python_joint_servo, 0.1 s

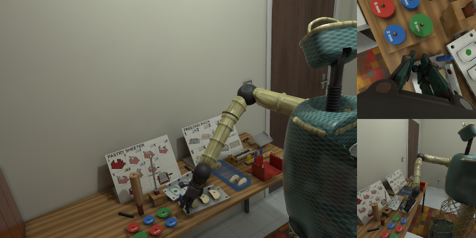R joints 100 -14 56 99 61 43 80, 540 396 72, 29 36 -89, 79 -61 1, 16. Torso joints 742. Base. Camera -507 886 1046, 83 -41 -39, -48 -87 -11
arm.servo_j([1.750, -0.244, 0.986, 1.734, 1.060, 0.744, 1.390])
arm.gripper.move(0.016)
torso.move(0.742)
base.move(0.000, 0.000, 0.000)

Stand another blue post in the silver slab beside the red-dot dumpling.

arm.servo_j([1.746, -0.244, 0.984, 1.733, 1.053, 0.743, 1.394])
arm.gripper.move(0.026)
